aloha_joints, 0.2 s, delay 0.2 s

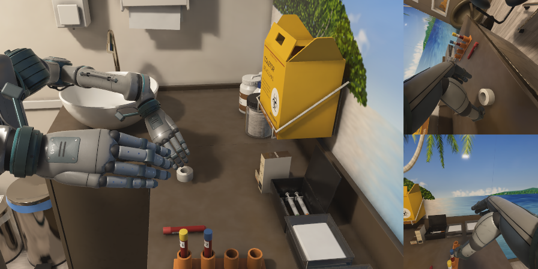R joints 146 75 49 136 47 37 -89, 506 -85 341, 33 68 -66, 93 -10 36, 93, tips 15 -10 122, 21 103 119, 4 105 123, -13 105 119, -28 101 98. L joints 123 123 48 137 -89 -58 -34, 410 322 80, 39 24 -89, -53 85 -1, 76, tips 15 -2 122, 21 -93 122, 4 -93 123, -12 -94 120, -28 -93 103. Torso joints 782. Camera 734 -501 644, -24 84 -49, 96 28 0
[2.154, 2.153, 0.838, 2.400, -1.560, -1.013, -0.592, 0.82, 0.015, -0.002, 0.122, 0.021, -0.093, 0.122, 0.004, -0.093, 0.123, -0.012, -0.094, 0.120, -0.028, -0.093, 0.103, 2.549, 1.310, 0.861, 2.380, 0.822, 0.641, -1.551, 1.00, 0.015, -0.010, 0.122, 0.021, 0.103, 0.119, 0.004, 0.105, 0.123, -0.013, 0.105, 0.119, -0.028, 0.101, 0.098, 0.782]

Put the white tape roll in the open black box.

[2.145, 2.157, 0.836, 2.402, -1.556, -1.016, -0.612, 0.82, 0.015, -0.003, 0.122, 0.021, -0.093, 0.122, 0.004, -0.093, 0.123, -0.012, -0.093, 0.120, -0.028, -0.093, 0.103, 2.549, 1.311, 0.861, 2.381, 0.821, 0.642, -1.550, 1.00, 0.015, -0.010, 0.122, 0.021, 0.103, 0.119, 0.004, 0.105, 0.123, -0.013, 0.105, 0.119, -0.028, 0.101, 0.098, 0.782]
